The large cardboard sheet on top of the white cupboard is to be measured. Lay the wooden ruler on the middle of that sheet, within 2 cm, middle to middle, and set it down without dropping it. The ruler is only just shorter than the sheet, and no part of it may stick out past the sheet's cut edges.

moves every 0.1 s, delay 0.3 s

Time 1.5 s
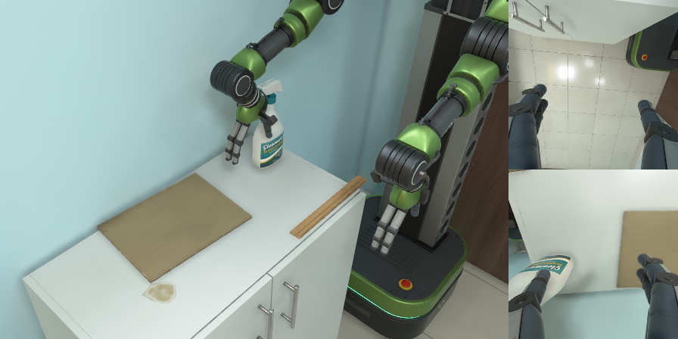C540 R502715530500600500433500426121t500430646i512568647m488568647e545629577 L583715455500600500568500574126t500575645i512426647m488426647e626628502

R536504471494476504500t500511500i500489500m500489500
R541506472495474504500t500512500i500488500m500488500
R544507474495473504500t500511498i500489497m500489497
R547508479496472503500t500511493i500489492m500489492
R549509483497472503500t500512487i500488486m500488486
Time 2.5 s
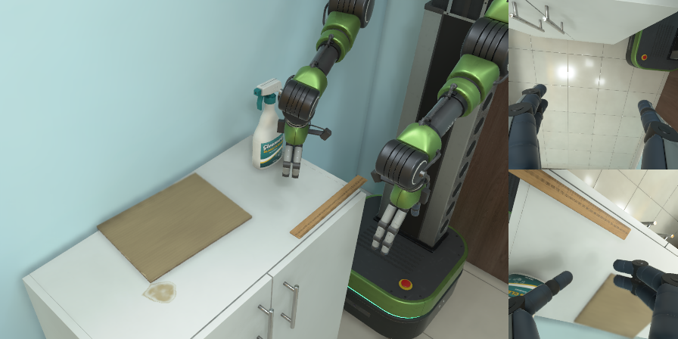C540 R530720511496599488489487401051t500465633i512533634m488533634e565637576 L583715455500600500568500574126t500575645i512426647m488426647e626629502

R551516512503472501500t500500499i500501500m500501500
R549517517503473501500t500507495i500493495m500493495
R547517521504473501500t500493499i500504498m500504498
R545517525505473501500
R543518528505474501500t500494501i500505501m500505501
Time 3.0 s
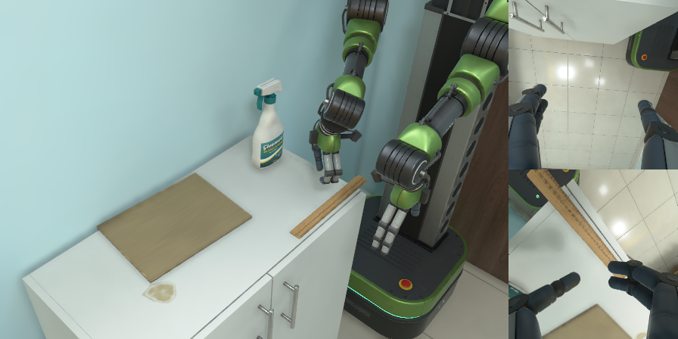C540 R550726512499599488527489404038t500473631i512528633m488528633e577644582 L583715455500600500568500574126t500575645i512426647m488426647e626628502

R538517529505475501500
R533516530505477501500
R526513527505481501500
R520510523504485501500
R514507516503490501500
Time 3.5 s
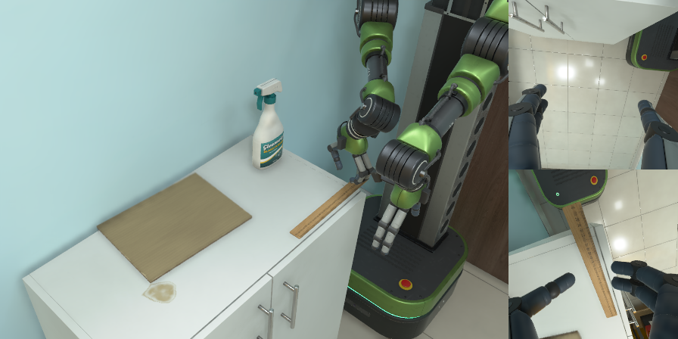C540 R568733522501600495560495420046t500468630i512531631m488531631e586649592 L583715455500600500568500574126t500575645i512426647m488426647e626628502

R509504511502493500500
R505502506
R502501504
hold
hold
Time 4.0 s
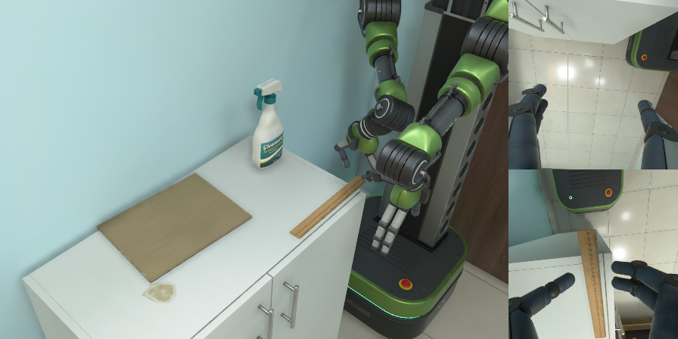C540 R575737529500600499573500431046t500468630i512531631m488531631e589652599 L583715455500600500568500574126t500575645i512426647m488426647e626628502

hold
hold
hold
R500499502
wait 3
R499509502t500504500i500496500m500496500
R497520502500501501500t500503499i500498499m500498499
R496530503t500511495i500492497m500492497
R497534502t500503499i500498499m500498499
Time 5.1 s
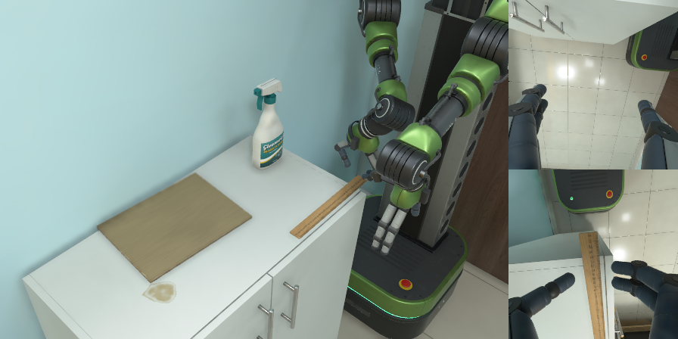C540 R575737530500600500573500432046t500468630i512531631m488531631e589652600 L583715455500600500568500574126t500575645i512426647m488426647e626628502

R498529502500500500500t500509497i500493499m500493499
R499521502t500498503i500501502m500501502
R500512501t500497502
hold
R501503501
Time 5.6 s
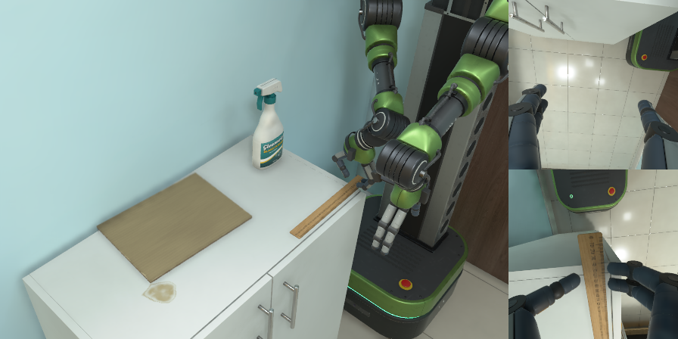C540 R574747530499600500573501432033t500476627i512525629m488525629e589650594 L583715455500600500568500574126t500575645i512426647m488426647e626628502

hold
R500500501
hold
hold
Rt500504501i500495500m500495500
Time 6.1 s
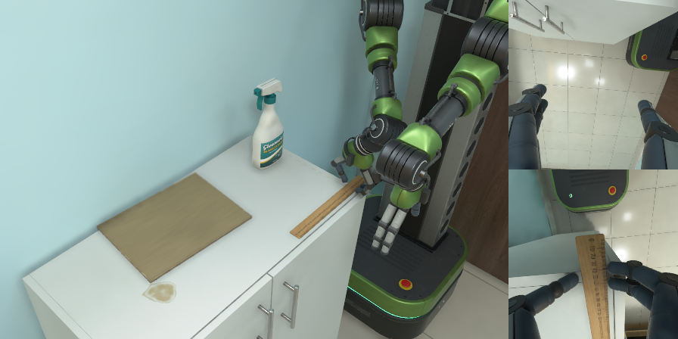C540 R574751530500600500573500432036t500473629i512526631m488526631e589649592 L583715455500600500568500574126t500575645i512426647m488426647e626628502

hold
Rt500505501i500495500m500495500
Rt500505500i500495500m500495500
Rt500505500i500495500m500495500
Rt500505500i500495500m500498500
Rt500505500i500500499m500500499
Rt500501500i500498499m500498499
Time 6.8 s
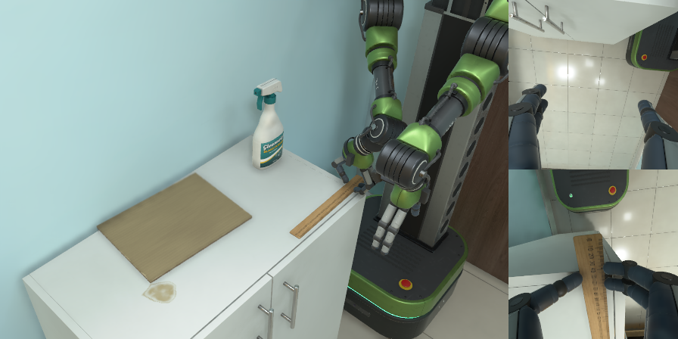C540 R573751530499600500573501432025t500478630i512520631m488521631e589649592 L583715455500600500568500574126t500575645i512426647m488426647e626628502

Rt500505497i500495497m500495498
Rt500509495i500490496m500490496
Rt500512493i500488495m500488495
hold
R500499501
R500497501
R500494502
R500489502
R501486502
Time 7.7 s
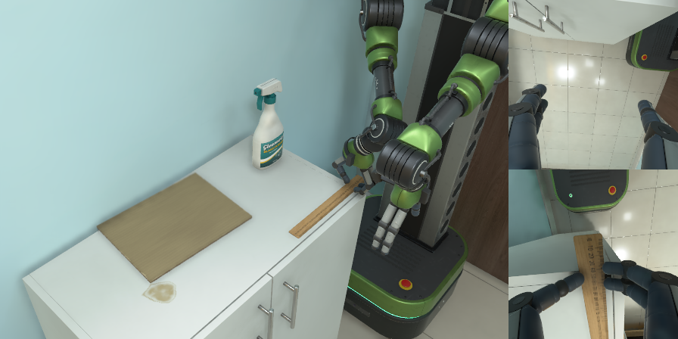C540 R574751530499600500573501432023t500480629i512520631m488520631e589649592 L583715455500600500568500574126t500575645i512426647m488426647e626628502

R501485501
R501486501
R500489500
R500493501
hold
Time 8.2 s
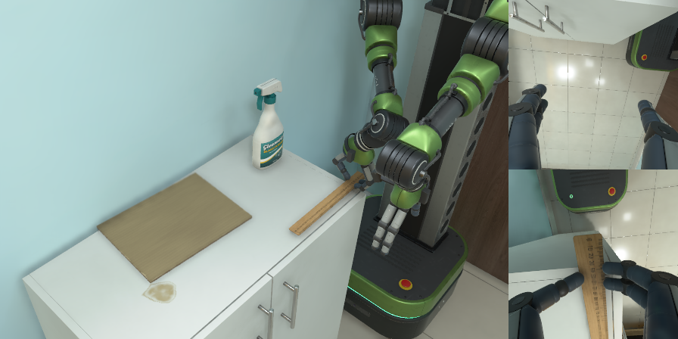C540 R574747531500600500573500432023t500480629i512520631m488520631e589650595 L583715455500600500568500574126t500575645i512426647m488426647e626628502

hold
hold
R492498500500499501500
R482497498500498502500
R468495496499497504500
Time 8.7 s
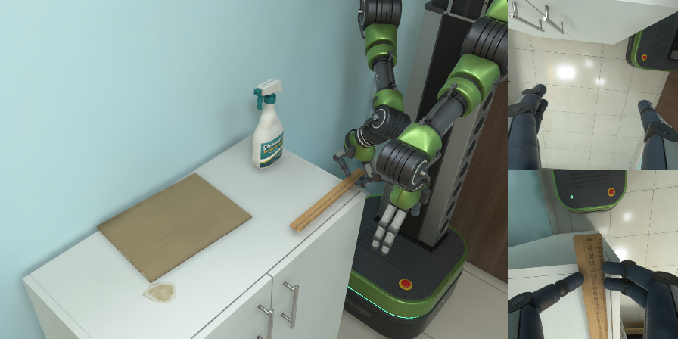C540 R574744530500600500573500432023t500480629i512520631m488520631e589651596 L583715455500600500568500574126t500575645i512426647m488426647e626628502

R457494494499497505500
R448493493499496507500
R443493492499495508500
R440493492499495508500
R438493492498495508500
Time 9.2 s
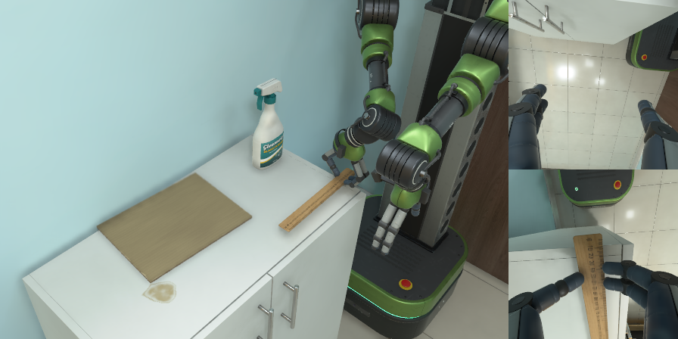C540 R563743529496600500575503434023t500480629i512520631m488520631e587651596 L583715455500600500568500574126t500575645i512426647m488426647e626628502

R438493492498495508500
R438493492499494508500
R438494492499494509500
R438495492499495509500
R442495493499495508500
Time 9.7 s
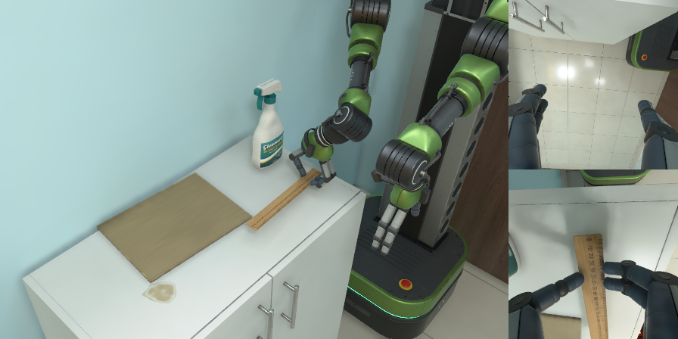C540 R539741525486599498579509439023t500480629i512520631m488520631e582649592 L583715455500600500568500574126t500575645i512426647m488426647e626628502

R448495493499496507500
R458496495499496506500
R468497496
R478498498499498503500
R486498499
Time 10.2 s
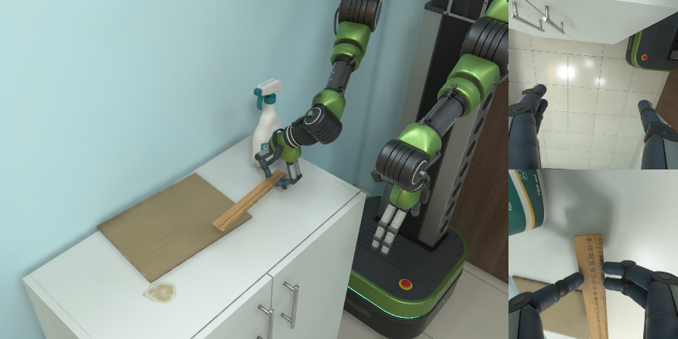C540 R516739522477597496581517445023t500480629i512520631m488520631e573644585 L583715455500600500568500574126t500575645i512426647m488426647e626628502

hold
hold
hold
hold
R501498501 L501499501
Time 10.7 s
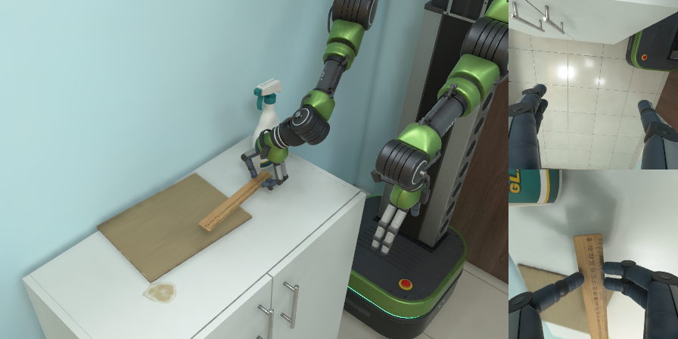C540 R508739521474596495582519446023t500480629i512520631m488520631e569641581 L583715455500600500568500574126t500575645i512426647m488426647e626628502

L501500501
Re500503500 L501502501e498499497
Re501507502 L501503501e498502498
Re502510504 L501505502e498505498
R500498501e502512505 L501507502e498506498
Re503514506 L501509502e498507498
Re503517507 L500511502e498509498
Re503519507 L500512501e498511498
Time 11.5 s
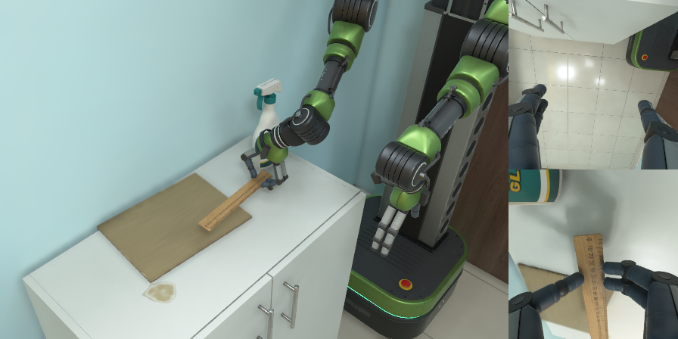C540 R508739521473596494582519446023t500480629i512520631m488520631e569643582 L583716455500600500568500574126t500575645i512426647m488426647e626630502

Re503520508 L500514501e498513498
Re504522508 L501516501e498514498
Re504523508 L501517501e498516498
Re504525508 L501519501e498517498
Re503526507 L501520501e498519498
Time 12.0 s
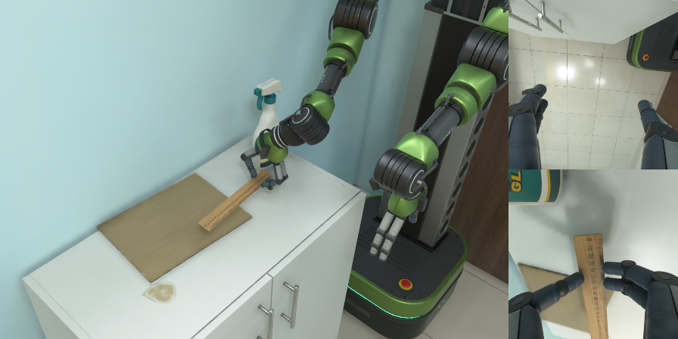C540 R508738521474596494582519446023t500480629i512520631m488520631e571650585 L583720455500600500568500574126t500575645i512426647m488426647e626634502

Re503527507 L501522502e498521498
Re503528506 L501523502e498522498
Re503529506 L501525502e498523498
Re502530505 L501526501e498524498
R500498501500500501500e502530504 L501527501e498525498
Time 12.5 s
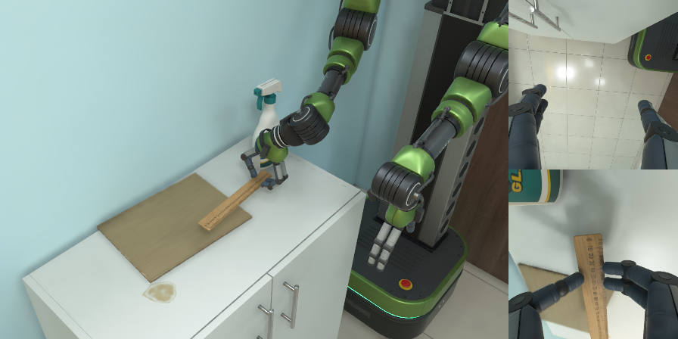C540 R508738521474596494582519446023t500480629i512520631m488520631e573661589 L583729455500600500568500574126t500575645i512426647m488426647e626643502

Re502530504 L501528501e498525498
Re501530503 L501528501e498525497
Re501529502 L501529501e497525497
Re500529501 L501530501e497524497
Re500529500 L501531501e497524497
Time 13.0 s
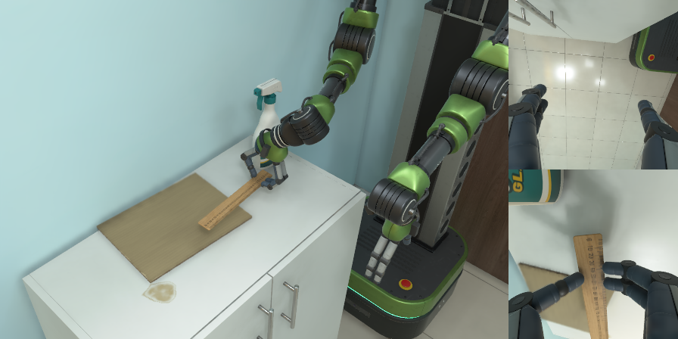C540 R508738521473596494582520446023t500480629i512520631m488520631e574673592 L583740455500600500568500574126t500575645i512426647m488426647e626653502

Re499529499 L501531502e497524497
Re499528499 L501531502e497524497
Re499527498 L501529502e497525497
Re499527497 L501528501e498525498
Re498527497 L501527501e498526498
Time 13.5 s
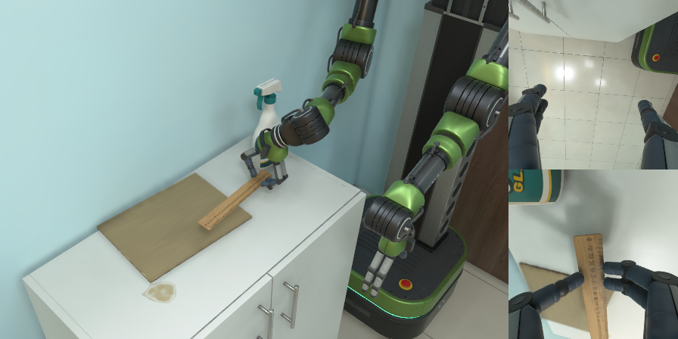C540 R508738521473596494582520446023t500480629i512520631m488520631e575685593 L583752455500600500568500574126t500575645i512426647m488426647e626664502

Re498527496 L501527501e498526498
Re498527495 L501527501e498526498
Re497526495 L501528501e498526498
Re497526494 L501528501e498526498
Re497526494 L501528502e498526498
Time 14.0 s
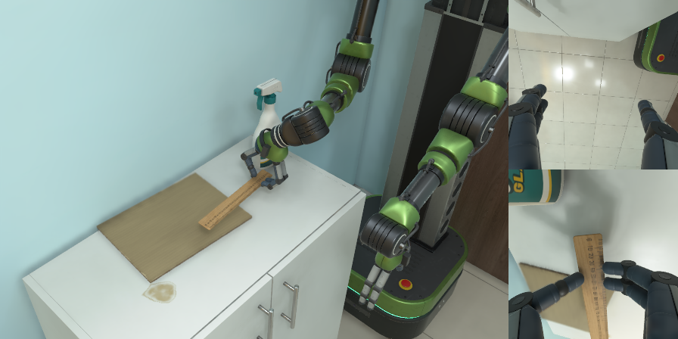C540 R508738521473596494582520446023t500480629i512520631m488520631e574696593 L583764455500600500568500574126t500575645i512426647m488426647e626675501

Re497525493 L500527502e498526499
R501500501e497525493 L500526502e499526499
Re496524493 L500526501e499527499
Re496525492 L501525501e500528499
Re496524491 L501525501e500529500
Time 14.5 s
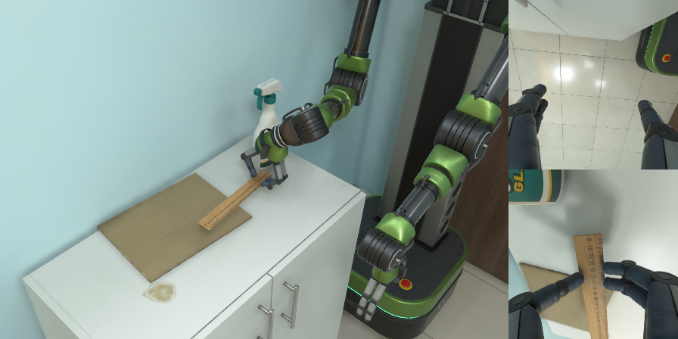C540 R508738521473596494582520446023t500480629i512520631m488520631e574707591 L583776455500600500568500574126t500575645i512426647m488426647e625686501

Re495524491 L501523501e501530501
Re495522491 L501522501e500528500
Re496520492 L501521501e500524500
Re496517492 L501519501e499520499
Re496515493 L501517501e499517498
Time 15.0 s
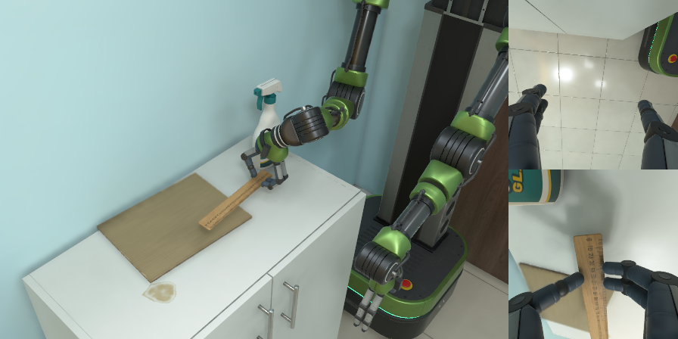C540 R508738521473596494582520446023t500480629i512520631m488520631e572717589 L583786455500600500568500574126t500575645i512426647m488426647e626698502

Re497513493 L501516501e498514498
Re497512494 L501514501e498513498
Re497510494 L500513501e498511498
R500500501 L500511501e498509498
L500509501e498507498
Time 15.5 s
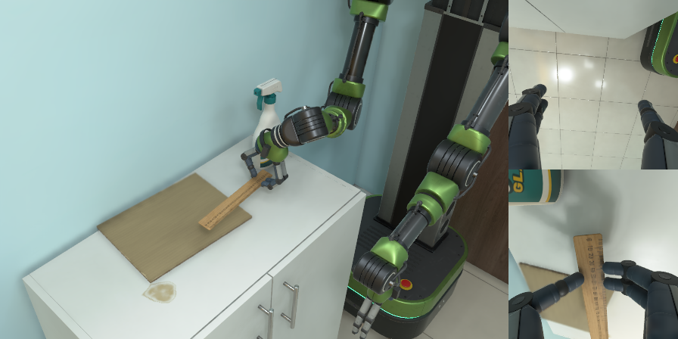C540 R508738521473596494582520446023t500480629i512520631m488520631e571724586 L583794455500600500568500574126t500575645i512426647m488426647e626708502

L501507501e498505498
L501505501e499503498
R501500501 L501503501
hold
hold
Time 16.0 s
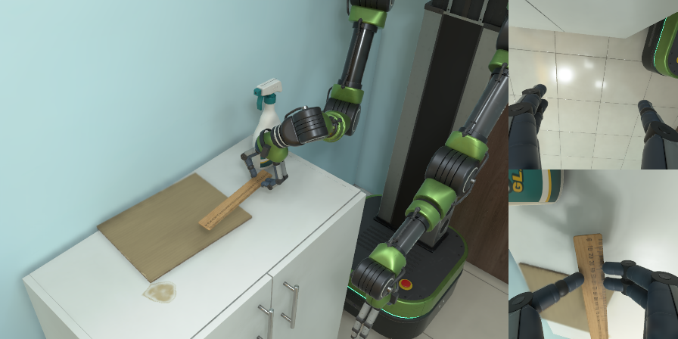C540 R508738521473596494582520446023t500480629i512520631m488520631e570728584 L583799455500600500568500574126t500575645i512426647m488426647e626712502

hold
R492501498501502499500
R483502494503504499500
R470503489505508499500
R459504485507511499500
R451505481508513498500
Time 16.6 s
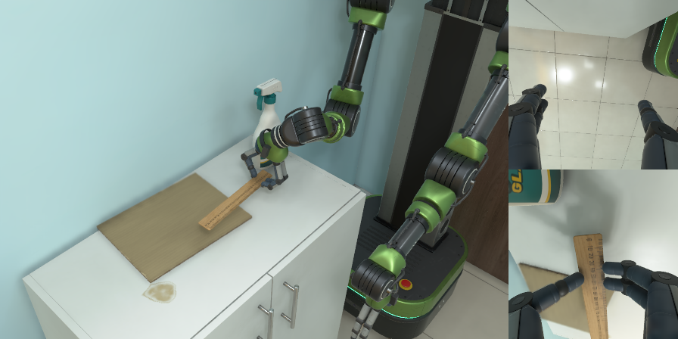C540 R507739521473596495582520446023t500480629i512520631m488520631e570728584 L583800455500600500568500574126t500575645i512426647m488426647e626713502

R446506480509514498500
R448507480509513498500
R452507483508512498500
R461505486507510499500
R469504490505508499500
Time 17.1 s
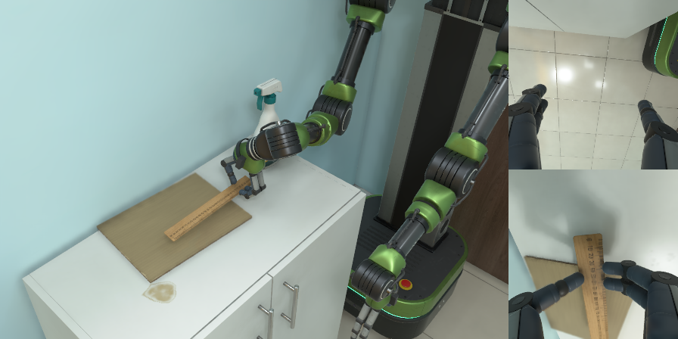C540 R492741515476597508574524437023t500480629i512520631m488520631e559717571 L583800455500600500568500574126t500575645i512426647m488426647e626713502

R480502494503506500500
R488501497
R495500500501502500500
hold
R500499501500500500500
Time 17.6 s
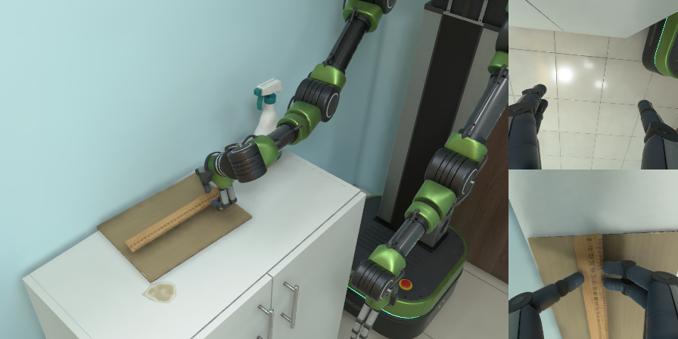C540 R476743510480596521565529430023t500480629i512520631m488520631e546696559 L583800455500600500568500574126t500575645i512426647m488426647e626713502

hold
hold
hold
R500504503
R499509504
R498511504
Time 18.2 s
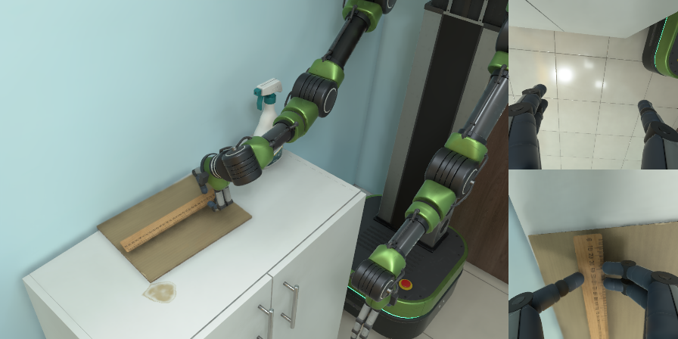C540 R474744509481596522564529429023t500480629i512520631m488520631e545692557 L583800455500600500568500574126t500575645i512426647m488426647e626713502

R499510503
R500506502
R501504502
hold
hold
